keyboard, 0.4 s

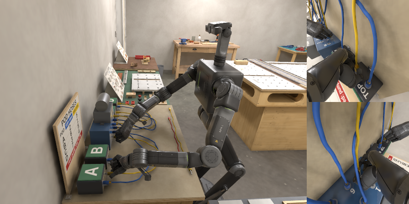R -203 746 1024, -84 54 10, 11 35 -93, 2, tips 18 34 107, 19 59 109, 7 44 64, -10 41 57, -22 41 52. L -181 748 720, -81 54 -23, 4 -35 -93, 2, tips 20 -34 106, 19 -59 107, 7 -45 63, -10 -43 56, -22 -42 51. Base. Camera 784, 2 43 90, 100 -5 0

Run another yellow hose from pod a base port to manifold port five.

R> a17 r1 w1 q1 l1 x2 middle 0 1 -1 ring 0 1 -2 L> a15 r1 s1 e1 x2 thumb 2 0 0 index -1 0 1
